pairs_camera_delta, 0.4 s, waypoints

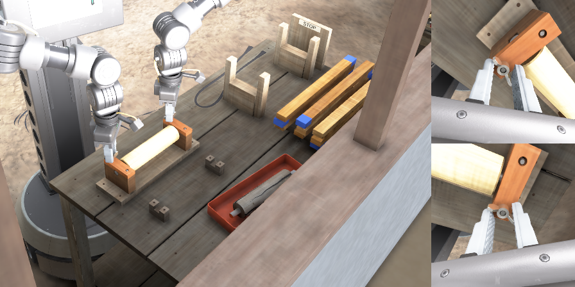R -286 29 1506, -6 74 67, -10 67 -74, 24. L -136 -88 1648, -6 74 67, -9 66 -74, 24. Base. Camera 1164, 6 -74 -67

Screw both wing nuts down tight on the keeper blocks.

R: position x=+0 y=+0 z=+1 rotation rx=-0.2 ry=+1.9 rz=+1.7 grip=-1 | L: position x=+0 y=+0 z=+0 rotation rx=-0.2 ry=+2.0 rz=+1.7 grip=-1
